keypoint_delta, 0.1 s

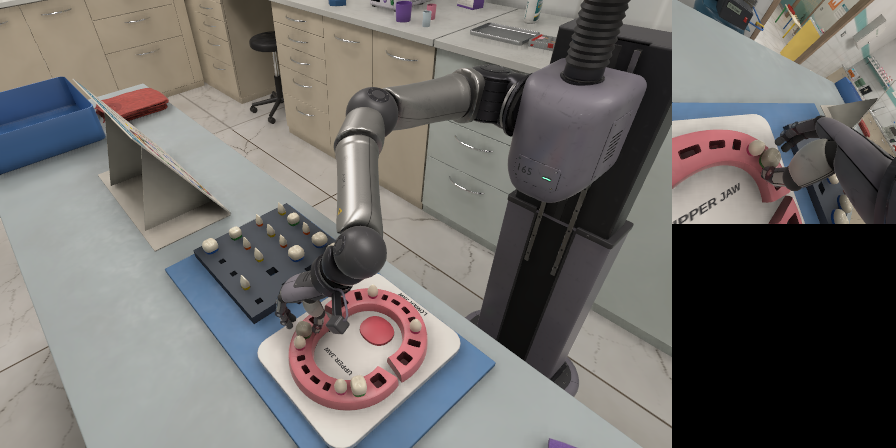R -82 576 444, 0 100 0, -93 0 36, 31, tips 13 18 105, 20 61 105, 5 62 105, -8 35 47. Base. Camera 645, -3 64 77, 100 5 0

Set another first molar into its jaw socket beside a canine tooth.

R493485543510500506492500494t500497500i500504500m500502500r500498505 B500500500
